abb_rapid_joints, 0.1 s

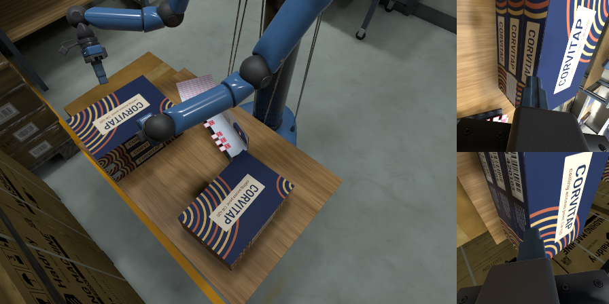R joints 39 19 85 40 -105 159, 520 -391 891, 34 53 -78, 2 82 57, 0. L joints -18 34 59 40 -88 5, 585 -93 891, -11 -63 -77, -18 -75 64, 0. Torso joints 695. Base. Camera 844 467 1694, -39 -31 -86, -61 79 -1
T_ROB_R: MoveAbsJ [38.8,18.6,85.0,40.2,-104.7,158.6], vmax, fine, tool0;
T_ROB_R: g_MoveTo 0.0;
T_ROB_L: MoveAbsJ [-17.5,34.3,59.3,39.5,-87.8,5.1], vmax, fine, tool0;
T_ROB_L: g_MoveTo 0.0;
Set_torso [694.6];
Set_base [0.0,0.0,0.0];

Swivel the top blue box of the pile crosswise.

T_ROB_R: MoveAbsJ [38.8,18.6,85.1,40.2,-104.7,158.6], vmax, fine, tool0;
T_ROB_L: MoveAbsJ [-17.5,34.3,59.4,39.5,-87.8,5.1], vmax, fine, tool0;
Set_base [0.8,-4.4,0.2];
